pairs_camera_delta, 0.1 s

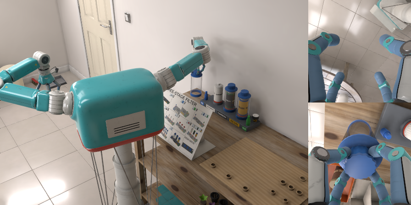R 291 -213 2315, 4 85 52, 8 52 -85, 41, tips 0 -26 122, 27 0 122, 0 29 122, -28 0 122. L -585 -50 1898, 4 85 52, 95 -19 23, 80, tips 0 46 123, 47 0 123, 0 -47 123, -46 0 123. Base. Camera 1259, -5 -85 -52

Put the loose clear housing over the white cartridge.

R: position x=+5 y=-29 z=-25 rotation rx=+0.4 ry=+7.7 rz=+4.6 grip=-15 thumb thumb_x=+0 thumb_y=+19 thumb_z=-9 index index_x=-28 index_y=+0 index_z=-14 middle middle_x=+0 middle_y=-30 middle_z=-15 ring ring_x=+29 ring_y=+0 ring_z=-15 | L: position x=+0 y=+0 z=+0 thumb thumb_x=+0 thumb_y=-1 thumb_z=+0 index index_x=+0 index_y=+0 index_z=+0 middle middle_x=+0 middle_y=+0 middle_z=+0 ring ring_x=+0 ring_y=+0 ring_z=+0 | base forward=+0 left=+0 turn_left=+0.0
